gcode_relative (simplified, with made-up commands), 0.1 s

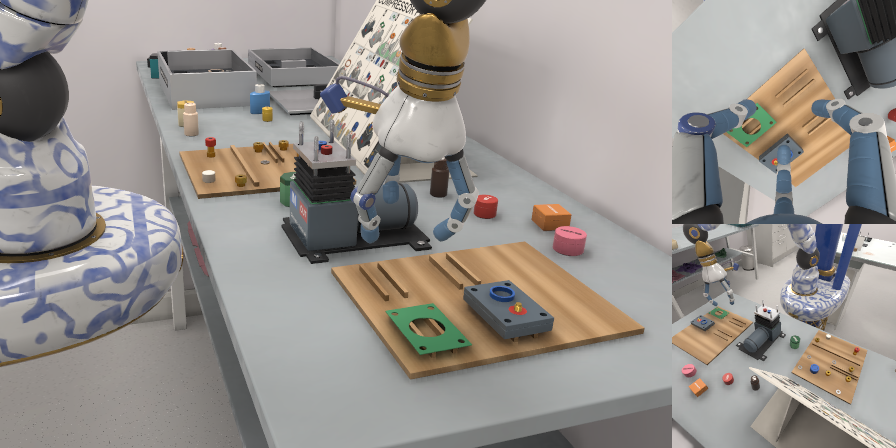R 445 -189 116, -1 23 -97, 91 40 9, 72, tips 0 -44 146, 38 22 146, -38 22 147. Base. Camera 167 -825 406, 28 87 -40, 96 -29 3

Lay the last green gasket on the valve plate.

G91 G1 X2.4 Y-12.8 Z-7.6 A1.1 B-0.8 C2.0 S71.5
